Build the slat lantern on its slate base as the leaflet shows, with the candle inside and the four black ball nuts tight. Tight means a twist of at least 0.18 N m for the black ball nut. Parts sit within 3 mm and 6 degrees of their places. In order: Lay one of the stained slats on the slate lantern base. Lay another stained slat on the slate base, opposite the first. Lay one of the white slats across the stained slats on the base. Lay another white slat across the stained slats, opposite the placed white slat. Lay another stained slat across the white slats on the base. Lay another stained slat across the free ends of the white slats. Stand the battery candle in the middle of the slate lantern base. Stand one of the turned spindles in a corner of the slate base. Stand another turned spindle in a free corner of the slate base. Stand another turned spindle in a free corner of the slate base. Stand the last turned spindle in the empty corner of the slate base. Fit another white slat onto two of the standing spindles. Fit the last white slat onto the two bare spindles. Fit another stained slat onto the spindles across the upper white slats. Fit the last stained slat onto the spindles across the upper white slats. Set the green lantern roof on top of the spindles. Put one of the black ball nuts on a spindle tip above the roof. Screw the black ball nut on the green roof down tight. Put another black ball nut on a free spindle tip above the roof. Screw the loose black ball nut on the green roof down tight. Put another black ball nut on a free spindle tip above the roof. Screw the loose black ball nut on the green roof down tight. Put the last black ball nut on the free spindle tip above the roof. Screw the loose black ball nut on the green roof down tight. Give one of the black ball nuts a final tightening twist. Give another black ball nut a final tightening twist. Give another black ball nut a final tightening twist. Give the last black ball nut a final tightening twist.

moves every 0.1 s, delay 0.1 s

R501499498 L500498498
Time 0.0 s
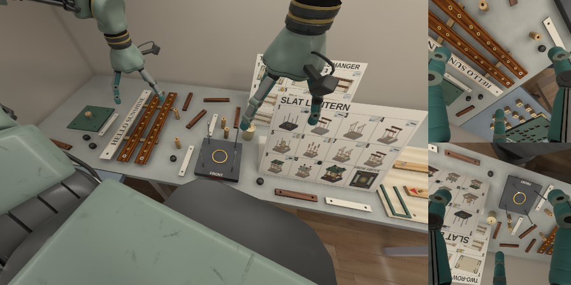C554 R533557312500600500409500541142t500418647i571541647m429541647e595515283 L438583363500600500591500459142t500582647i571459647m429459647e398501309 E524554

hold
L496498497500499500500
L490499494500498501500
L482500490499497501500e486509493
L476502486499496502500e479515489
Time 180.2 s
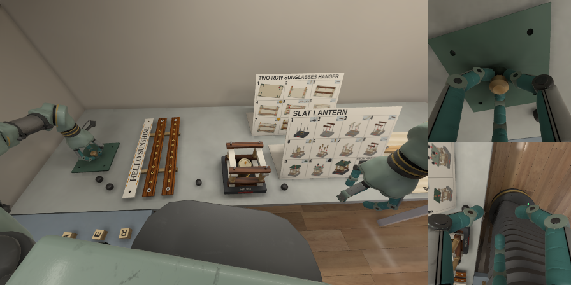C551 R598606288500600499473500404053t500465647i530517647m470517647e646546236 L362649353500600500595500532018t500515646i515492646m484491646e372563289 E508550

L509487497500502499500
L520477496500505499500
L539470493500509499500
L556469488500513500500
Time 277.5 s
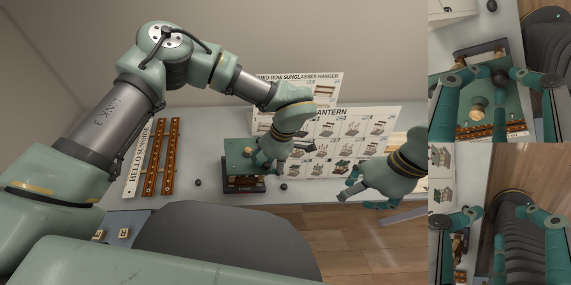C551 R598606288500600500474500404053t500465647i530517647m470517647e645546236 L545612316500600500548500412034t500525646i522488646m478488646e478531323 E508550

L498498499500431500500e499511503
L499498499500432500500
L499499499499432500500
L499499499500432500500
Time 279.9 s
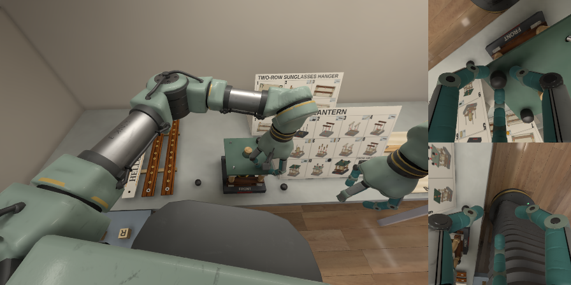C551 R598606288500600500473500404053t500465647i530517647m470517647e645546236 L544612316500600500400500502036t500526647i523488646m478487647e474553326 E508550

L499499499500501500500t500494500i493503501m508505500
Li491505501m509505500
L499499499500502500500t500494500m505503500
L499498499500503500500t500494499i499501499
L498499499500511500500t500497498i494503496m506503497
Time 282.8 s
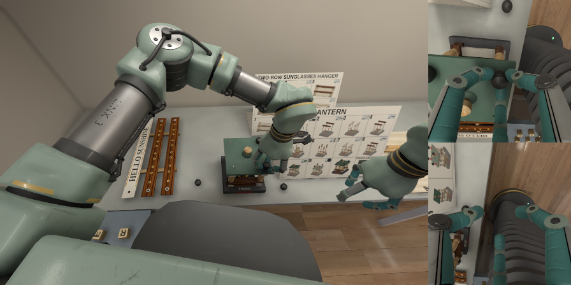C551 R597606288500600500473500404053t500465647i530517647m470517647e644546237 L545613316500600499553499415020t500518646i516491646m484493646e477531323 E508550

L497497500501528500500i476514485m528509483
L497497500501528500500
L497497500501527500500
L497497500500521500500
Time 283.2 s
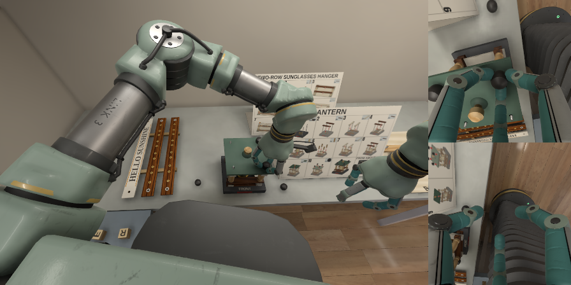C551 R597606288500600500473500404053t500465647i530517647m470517647e644546237 L544613316500600500522500402020t500518646i515490646m483494646e478530323 E508550

L497497500500515500500i477516485m530507483
L498497500500511500500
L498497500500510500500i478519484m529504483
L498497500500510500500
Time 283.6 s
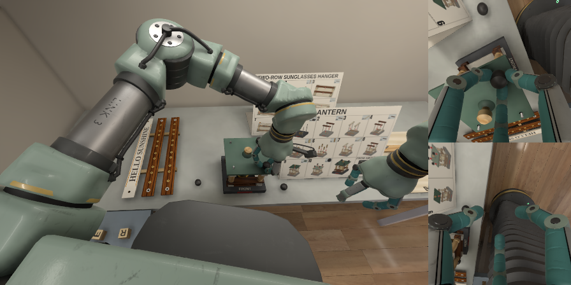C551 R597606288500600500474500404053t500465647i530517647m470517647e645546237 L544613315500600500505500400020t500517645i515488647m484496646e478529323 E508550

L498497500500509500500i479521484m530502483
L499497500500509500500
L499498500500509500500
L499498499501510500500t500481490i479522484m527506484
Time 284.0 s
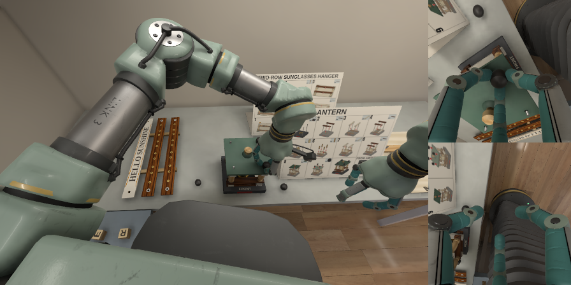C551 R597606288500600499473500404053t500465647i530517647m470517647e645546236 L544612316500600499495499400020t500518646i516489647m486492646e478529323 E508550

L499498499501510500500
L499498499500510500500
L499498499500510500500
L499498499500510500500
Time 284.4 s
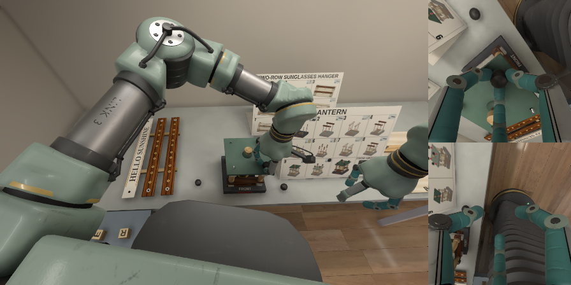C551 R598606288500600500474500404053t500465647i530517647m470517647e645546236 L544613316500600500484500401020t500518646i516489647m486492646e478529323 E508550

L499498499500510500500i480523484
L499498499500510500500
L499498499500510500500
L499498499500510500500
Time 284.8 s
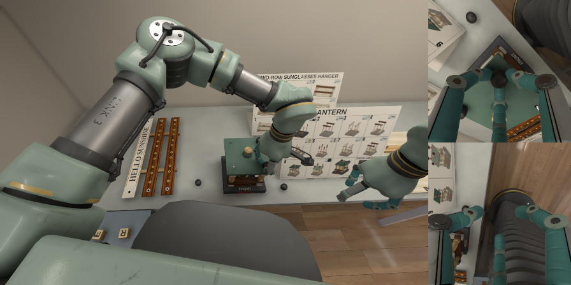C551 R598606288500600500473500404053t500465647i530517647m470517647e645546236 L545613316500600500472500404020t500518646i516489647m486492646e478529322 E508550

L499498499500510500500
L499498499500510500500i480524484m526506485
L499498498500510500500
L499499499500497500500
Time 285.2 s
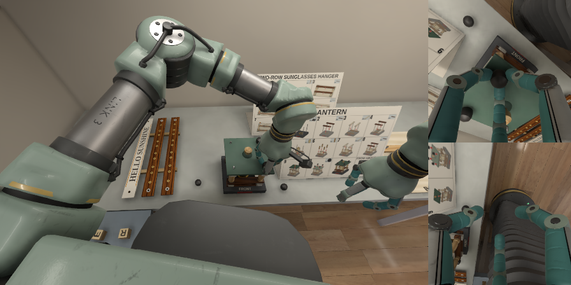C551 R598606288500600500473500404053t500465647i530517647m470517647e645546236 L545612316500600500462500407020t500518646i516489647m486492646e478528322 E508550

Li481525483
hold
hold
hold
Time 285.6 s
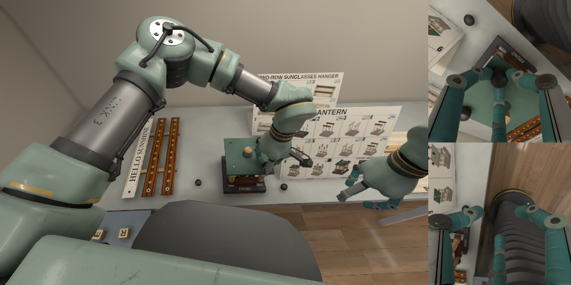C551 R598606288500600500473500404053t500465647i530517647m470517647e645546236 L545613316500600500468500405020t500518646i517490647m487491646e479529322 E508550

R494499505500491500500t500505500i496498500m504497500 L499498499t500490495i488511493m513504494
R487501511500480500500 L499495498t500499500i499500500m500501500
R479508519500467500500t500505500i496498500m504497500 L499483498t500501500i501499500m499499500
R474514524500459500500i497498499m503498499 L496471499t500503500i502499500m498498500
R472520527501455500500t500505499i493496498m507496498 L483461500501498500500t500504499i503499499m498498499
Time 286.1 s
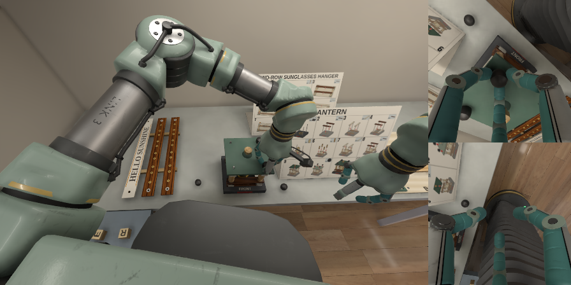C551 R593608292500600499499499400044t500470646i526515646m474515647e643545246 L545610316500600500467500406023t500519646i518489647m485490647e478526322 E508550

R471522528501454500500t500501500i498499500m502499500 L466462500501496500500t500509500i508496500m491495500
R470525528501453500500t500504499i495497499m506497499 L447473501500494500500t500517500i514492499m484492500
R470527528500453500500t500499500i503501501m497502501e480504546 L433485501499492500500t500515501i514493500m484492501
R472531527500453501500e480506542 L425497502499491500500i510495500
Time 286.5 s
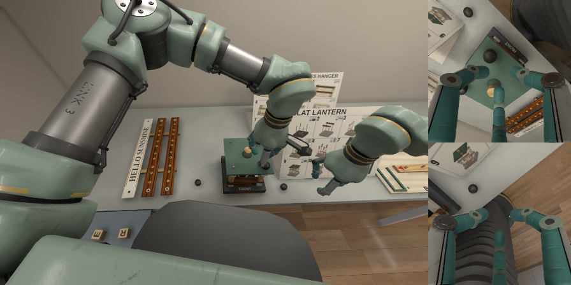C551 R583616303500600500553499415035t500473646i522513646m479512646e637546263 L532599316501600500472501404046t500532646i527484647m475485646e462517323 E508550

R474535526500454501500t500498501e478509540 L423502502500491501500m494497500
R478540522501456501500 L423505502500491501500
R482545517501459500500 L424508501500491501500
R488541510501468500500 L424508500500491500500
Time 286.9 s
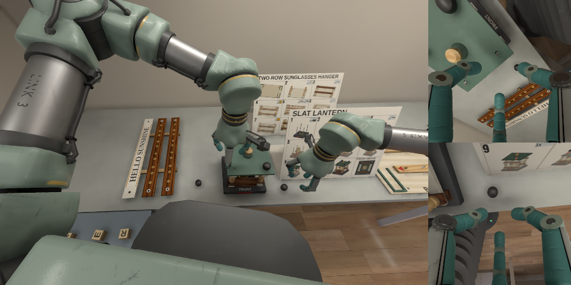C551 R576630311500600499589500455041t500471647i525514646m475514646e630551275 L507600317500600500483500402061t500538647i534481647m467481647e437516323 E508550

R493533505501478500500 L424508501500491500500
R497520501501488500500 L423509501500491501500
L424509501500491501500
L428508501500491501500
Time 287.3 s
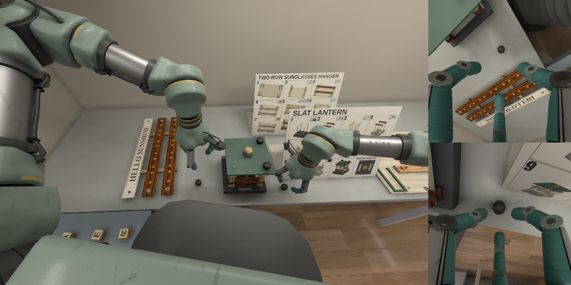C551 R573641314500600500598500480041t500471647i525514646m475514646e628555278 L480603318501600500493500400062t500539647i534481647m466481646e411519317 E508550

L434507501500492500500
L446506501500494500500
L461504500499495501500
L478502499
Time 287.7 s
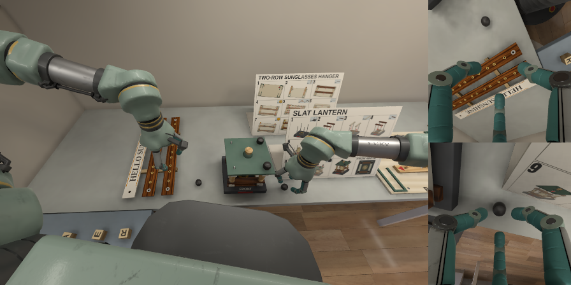C551 R574641314500600500598500480041t500471647i525514646m475514646e628555278 L460605319501600500502500400062t500539647i534481647m466481646e395522308 E508550

hold
hold
hold
L500499499
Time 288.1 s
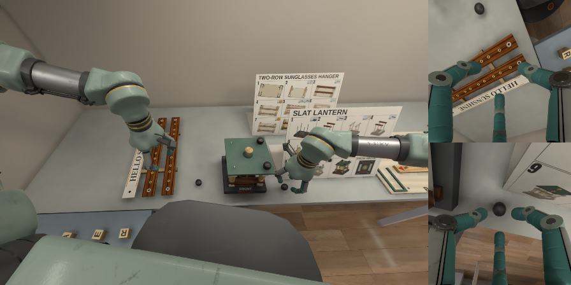C551 R574641314500600500598500480041t500471647i525514646m475514646e628555278 L455606319500600500504500400062t500539647i534481647m466481646e390523305 E508550

hold
hold
R499499499
R499499499
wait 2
R500507499
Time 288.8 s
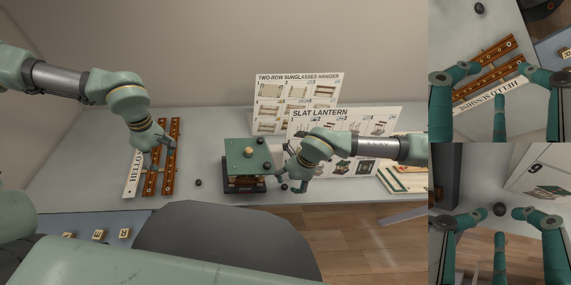C551 R573641314500600500598500480041t500471647i525514646m475514646e628555279 L455606319500600500504500400062t500539647i534481647m466481646e390523305 E508550

R500516500
R500523500499500500500
R500522500
R500518499
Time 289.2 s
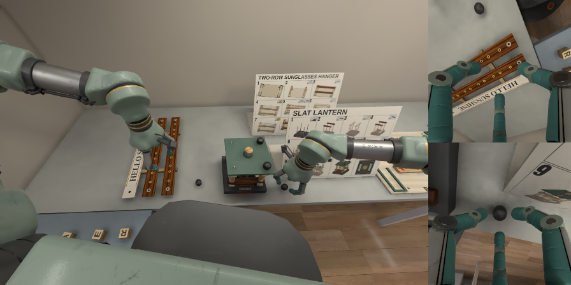C551 R573646314500600499598500480041t500471647i525514646m475514646e627559280 L455606319500600500504500400062t500539647i534481647m466481646e390523305 E508550

R500513499
hold
hold
hold
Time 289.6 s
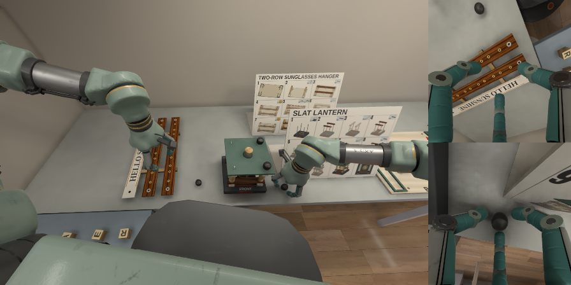C551 R573651314500600499598499480041t500471647i525514646m475514646e626561280 L455606319500600500504500400062t500539647i534481647m466481646e390523305 E508550

R500499499
hold
Rt500505500i497499500m503498500
R500500498501500501500t500512500i490495500m510494500
R501501498t500512500m510494500
Rt500506500i491495500m506497500
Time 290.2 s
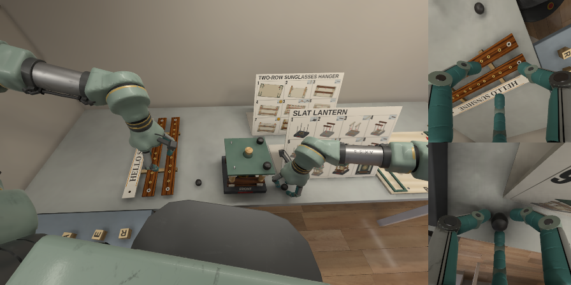C551 R573651314500600500598500480025t500481647i519511647m482510647e627562279 L455606319500600500504500400062t500539647i534481647m466481646e390523305 E508550

Rt500503500i496497500m505498500
Rt500506497i494497497m507496497
Rt500511495i488493493m513493493
Rt500514493i484491490m517490490
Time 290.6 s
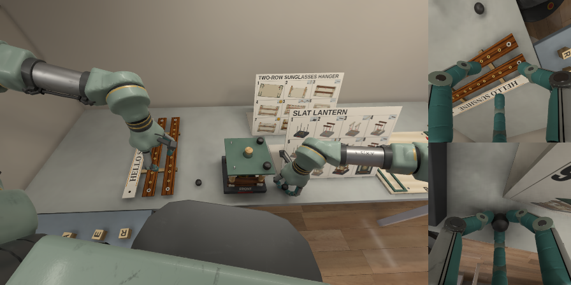C551 R574652314499600500598501480021t500483647i517510647m483509647e627562279 L455606319500600500504500400062t500539647i534481647m466481646e390523305 E508550

R500496499
R499483499t500513493i484491490m517490490
R499466499500498499500i484491491
R497446500500496499500t500513493
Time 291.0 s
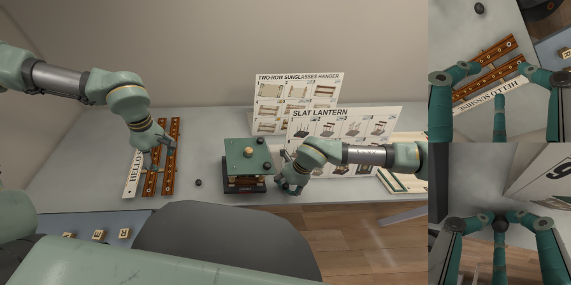C551 R573647314500600500598500481020t500483646i516509646m484509646e627559279 L455606319500600499504500400062t500539647i534481647m466481646e390523305 E508550

R496433501500493499500
R492426504500489500500
R488424506500485500500
R481426509500479500500
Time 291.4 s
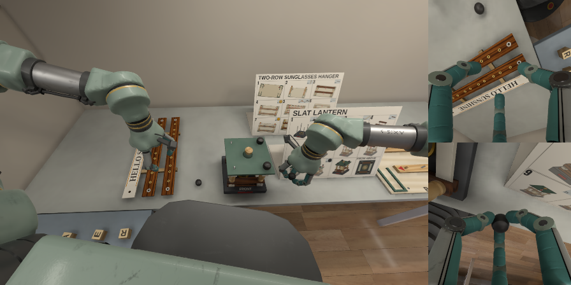C551 R571623315500600501600500492020t500483646i516509646m484509646e628544278 L455606319500600500504500400062t500539647i534481647m466481646e390523305 E508550

R475429512499474500500
R465438517499466500500
R458449522499460500500e462460529
R452465526500456500500
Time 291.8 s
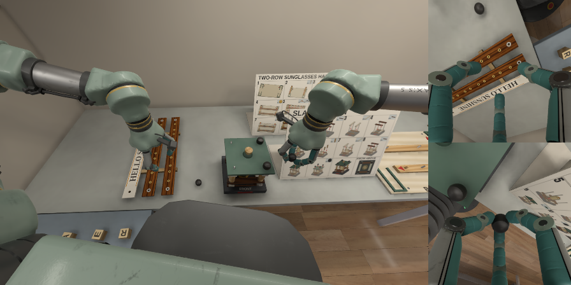C551 R561601321500600500596500529020t500483646i516509646m484509646e620529285 L455606319500600500504500400062t500539647i534481647m466481646e390523305 E508550

R449478528500454500500
R448491528500454500500
R448499528500453500500
R448504527500454500500
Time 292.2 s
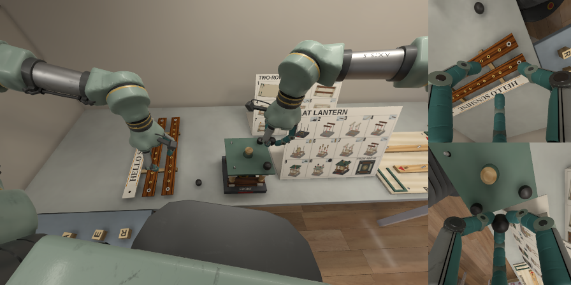C551 R543596331501600500566500575020t500483646i516509646m484509646e603523297 L455606319500600500504500400062t500539647i534481647m466481646e390523305 E508550

R449507527500454501500
R452510525500456501500
R457512523501459501500
R468515517501467500500
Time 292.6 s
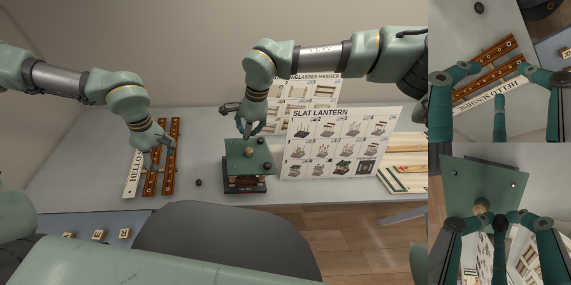C551 R527599339500600499524501597020t500483646i516509646m484509646e589524304 L455606319500600500504500400062t500539647i534481647m466481646e390523305 E508550

R479516511501476500500
R490511505501487500500
hold
R500500499
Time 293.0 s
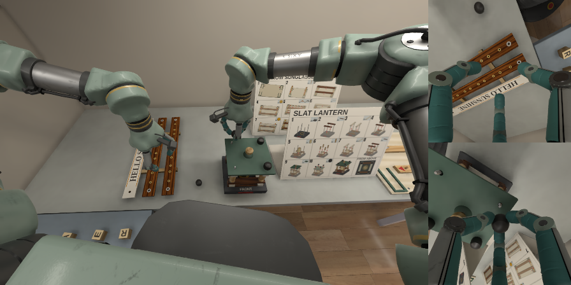C551 R520604344501600500497500600020t500483646i516509646m484509646e579527309 L455606319500600500504500400062t500539647i534481647m466481646e391523304 E508550

Rt500513494m518491489
R501499498500500501500
hold
hold
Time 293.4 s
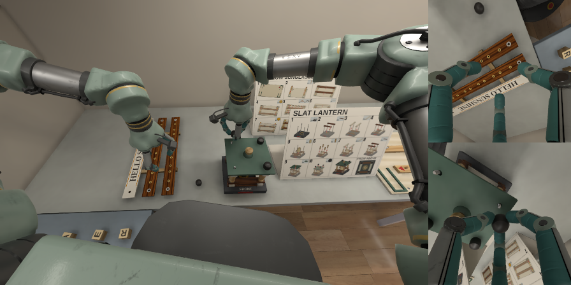C551 R520604344500600500496500600020t500483646i517509646m484509646e579528309 L455606319500600500504500400062t500539647i534481647m466481646e390523305 E508550

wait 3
R502498499
hold
hold
R502499498
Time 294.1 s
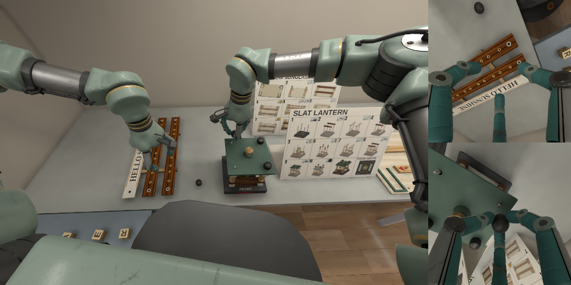C551 R520604344500600500496500600020t500483646i517509646m484509646e579528309 L455606319500600500504500400062t500539647i534481647m466481646e390523305 E508550

hold
R501499498
R499501497500492500500
R496505495500477500500
R494509494500467499500
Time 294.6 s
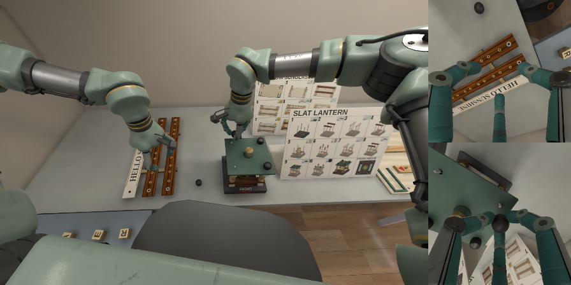C551 R520604343500600500492500600020t500483646i517509646m484509646e579528309 L455606319500600500504500400062t500539647i534481647m466481646e390523305 E508550

R495510494500465500500i483492491m517490490
R497509496500473500500
R500508497500484500500
R501507498
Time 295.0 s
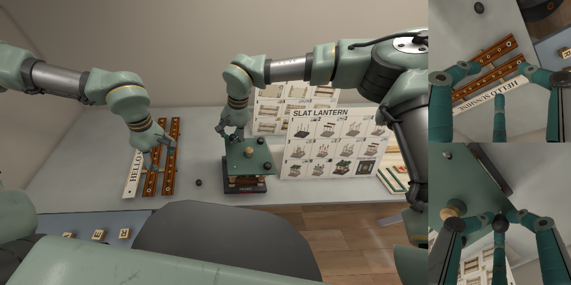C551 R518608342500600500456500590020t500483646i516510646m484509646e578529310 L455606319500600500504500400062t500539647i534481647m466481646e391523305 E508550

R501506498
R501505499
R501505499
R501505499500506500500
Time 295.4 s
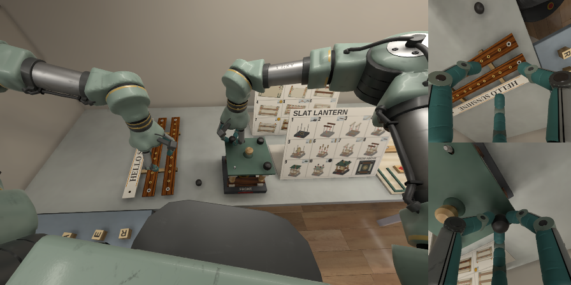C551 R518610342501600500453500588020t500483646i516510646m484509646e577531310 L455606319500600500504500400062t500539647i534481647m466481646e391523305 E508550

R501503499500516500500
R502501499500532500500
R502500499501549500500
R502500499501561500500
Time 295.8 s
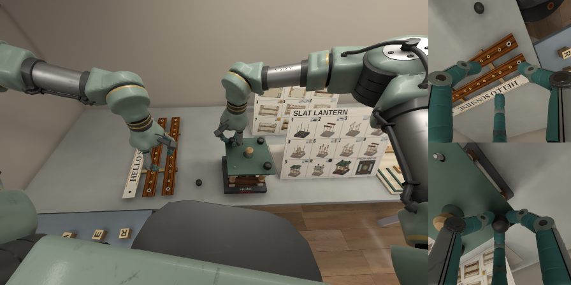C551 R518612342501600500475501597020t500483646i517509646m484509646e578532310 L455606319500600500504500400062t500539647i534481647m466481646e391523305 E508550

R502500499501567500500
R502500500500569500500
R502500500500570500500
R503500499501570500500e502513502
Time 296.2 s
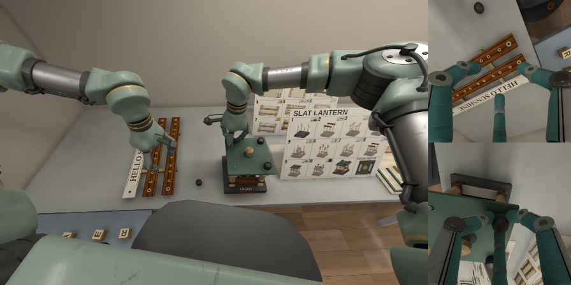C551 R518612342500600500551500586020t500483646i517509646m484509646e579534311 L455606319500600500504500400062t500539647i534481647m466481646e391523305 E508550

R503500499501570500500
R503500499501570500500
R503500499500570500500
R503500499500570499500
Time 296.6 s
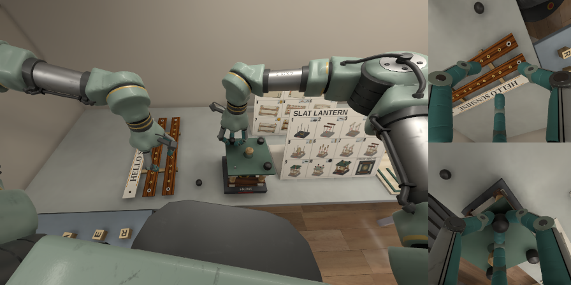C551 R518612342500600500598500521020t500483646i517509646m484509646e580539311 L455607319500600500504500400062t500539647i534481647m466481646e391523305 E508550

R503500499500569499500
R503500498500569499500
R503500498500570500500
R503501498500570500500e502519501
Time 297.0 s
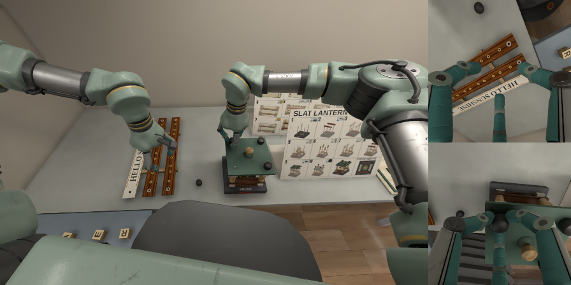C551 R518612342500600500587500451020t500483646i517509646m484509646e581541311 L455607319500600499504499400062t500539647i534481647m466481646e391523305 E508550

R503501498500570500500
R503500498500570499500
R503501497500570499500
R502501497500569499500
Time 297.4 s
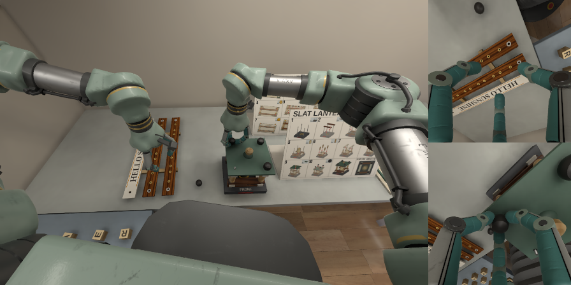C551 R518612342500600500512500401020t500483646i516509646m483508646e581548311 L455607319500600499504499400062t500539647i534481647m466481646e391523305 E508550

R502500497500569500500
R502500497500569500500
R502501497500570500500m518492491
R502500498500570500500
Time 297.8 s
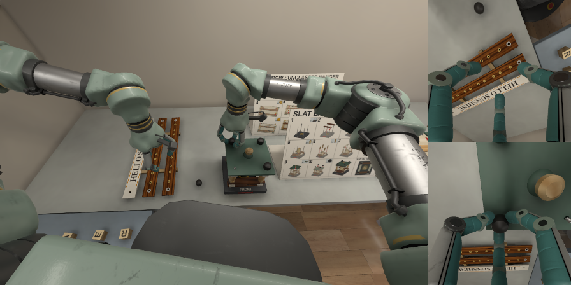C551 R518612342500600501435501424020t500483646i516509646m483509646e582553311 L455607319500600499504499400062t500539647i534481647m466481646e391523305 E508550

R501500498500570500500
R501500498500569500500e497523499
R501501498500569500500
R501501498500565500500
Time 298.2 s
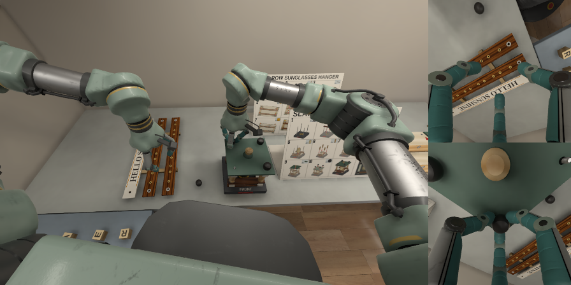C551 R518612342500600501401501487020t500484646i516510646m484510646e581558311 L455607319500600500504500400062t500539647i534481647m466481646e391523305 E508550

R501500498500559500500
R501500499500544500500
R501501499500525500500
hold
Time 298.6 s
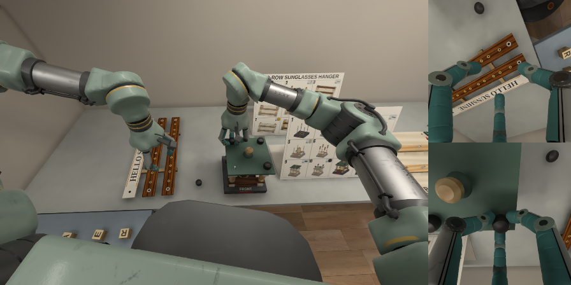C551 R518612342500600500419500559020t500484646i517510646m484510646e580564310 L455606319500600500504500400062t500539647i534481647m466481646e391523305 E508550

R501500499
hold
hold
R501498499500495500500t500506498i490496496m509495496
R501496499500488500500t500501500i499500500m501500500
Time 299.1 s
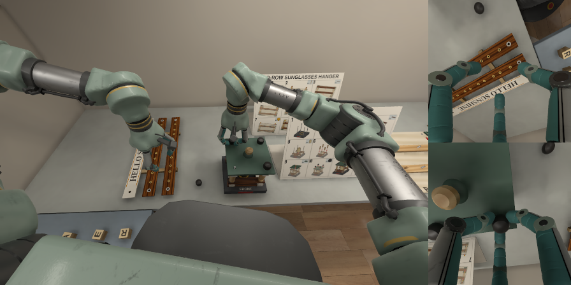C551 R518612342501600500422500562020t500484646i517510646m484510646e580564310 L455606319500600500504500400062t500539647i534481647m466481646e391523305 E508550

R501495499500468500500t500499500i501501500m499501500
R501496499500448500500t500497500i502501500m498502500
R501497498500433500500t500496499i503501499m497502499
R501498498500428500500t500494500i504502500m496503500
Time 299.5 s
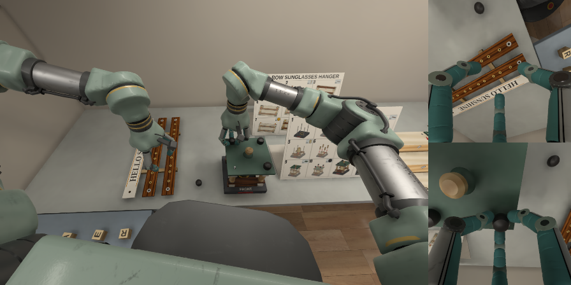C551 R518611342501600500403501525025t500481646i519512646m482511646e581559311 L455606319500600499504499400062t500539647i534481647m466481646e390523304 E508550

R501498498499427500500t500494500i504502500m496502500
R501498499499427501500i502501501
R501498499499428501500
R501499499500428501500
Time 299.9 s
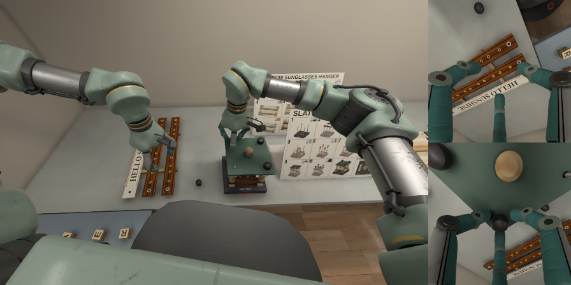C551 R518611342501600500413501450035t500475646i522513646m478513646e581553311 L455606319500600500504500400062t500539647i534481647m466481646e390523305 E508550

R501499498500427500500e497486501
R501499499500427500500
R500499498500427500500
R500498499500427500500
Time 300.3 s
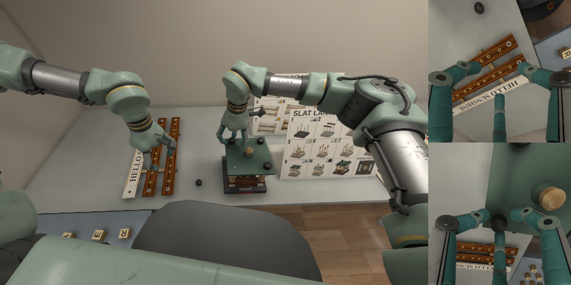C551 R518611342501600500493500400035t500475646i522513647m478513646e581546311 L455606319500600500504500400062t500539647i534481647m466481646e390523305 E508550

R501498498500427500500
R501498499499427500500
R501499499499428500500
R501499499499428501500
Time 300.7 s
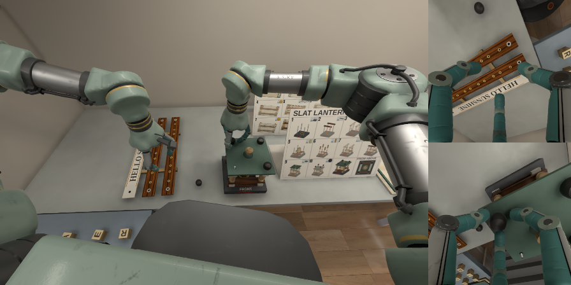C551 R518611342501600500572499431035t500474646i522513647m478513646e580541311 L455606319500600500504500400062t500539647i534481647m466481646e390523305 E508550

R501498498500427501500
R501498498500427501500
R501498499500427500500e497494500
R501499499500427500500
